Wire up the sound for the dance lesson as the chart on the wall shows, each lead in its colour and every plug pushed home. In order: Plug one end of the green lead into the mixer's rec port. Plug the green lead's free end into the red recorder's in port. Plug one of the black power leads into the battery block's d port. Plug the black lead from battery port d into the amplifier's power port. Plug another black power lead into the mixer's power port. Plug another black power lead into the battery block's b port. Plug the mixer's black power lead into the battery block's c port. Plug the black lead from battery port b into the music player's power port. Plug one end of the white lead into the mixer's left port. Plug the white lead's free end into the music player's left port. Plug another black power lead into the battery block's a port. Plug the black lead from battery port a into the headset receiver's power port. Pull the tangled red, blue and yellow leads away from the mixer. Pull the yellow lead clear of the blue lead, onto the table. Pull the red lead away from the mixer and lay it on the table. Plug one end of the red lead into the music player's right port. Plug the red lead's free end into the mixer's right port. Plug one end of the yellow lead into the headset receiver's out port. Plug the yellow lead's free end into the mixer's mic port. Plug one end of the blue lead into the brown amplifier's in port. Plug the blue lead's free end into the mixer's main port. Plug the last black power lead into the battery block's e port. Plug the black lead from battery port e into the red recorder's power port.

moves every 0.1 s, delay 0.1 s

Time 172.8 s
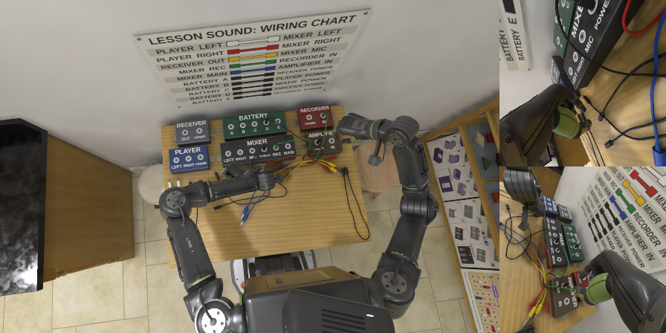C578 R577719321500600500415500553006t515532624i516562626m506544574r490540566l479539560e633718263 L479766292446574459533474409007t515469624i516437625m506456575r490460566l478461559e446698262

hold
R499499499
hold
L498499500
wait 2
L499500498
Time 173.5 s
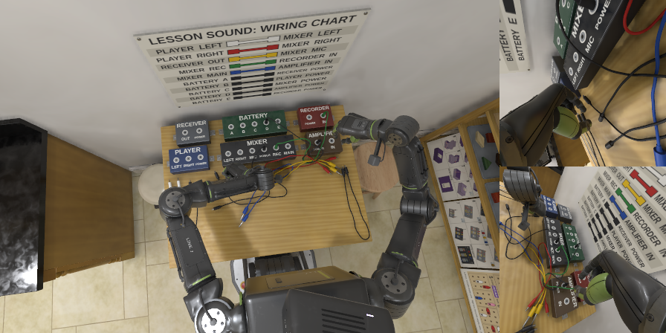C578 R577720321500600500415500553006t515532624i516562626m506544574r490540566l479539560e633718263 L479766292446574460533474409007t515469624i516437625m506456575r490460566l478461559e445698262

L499503497
L499508497e502499501
L498512497e505496503
L498514496501501500500e503501501
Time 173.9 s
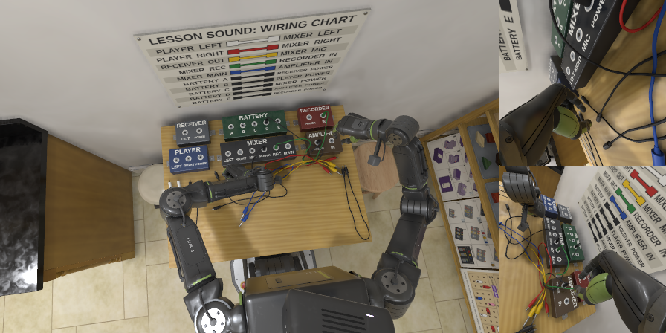C578 R577720321500600500415500553006t515532624i516562626m506544574r490540566l479539560e633718263 L479769291446574460533474409007t515469624i516437625m506456575r490460566l478461559e446698262

L499515495e503506500
L499515495
L499513496
L499512496
